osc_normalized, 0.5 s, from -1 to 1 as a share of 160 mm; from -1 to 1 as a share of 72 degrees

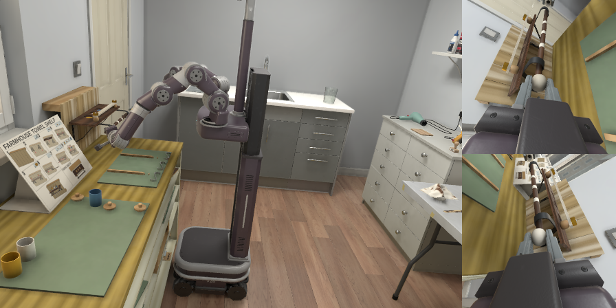R 571 -289 179, 50 85 -18, 34 0 94, 29. L 571 134 180, 50 -85 -18, -33 0 -94, 29. Base. Camera 35 1681 739, -4 -93 -37, -99 1 10

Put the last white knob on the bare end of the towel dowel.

[0.050, 0.018, -0.013, 0.002, 0.001, 0.007, 0.99, 0.053, -0.013, -0.009, 0.000, 0.000, 0.000, 1.00, 0.000, 0.000, 0.000]
